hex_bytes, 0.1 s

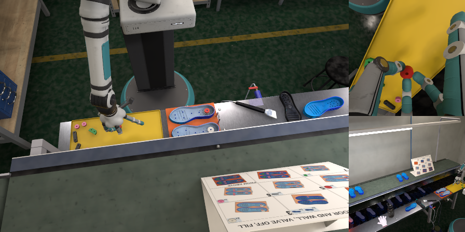R -257 950 410, -1 100 0, -22 0 -98, 21, tips 0 -18 146, 102 -33 138, 11 15 146, -11 15 146, -98 -32 140. Base. Camera 1035, 0 90 43, 100 0 0

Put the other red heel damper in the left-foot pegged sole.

9517858068008018CDF4E800800800800800800800800800800800800800800800800800800
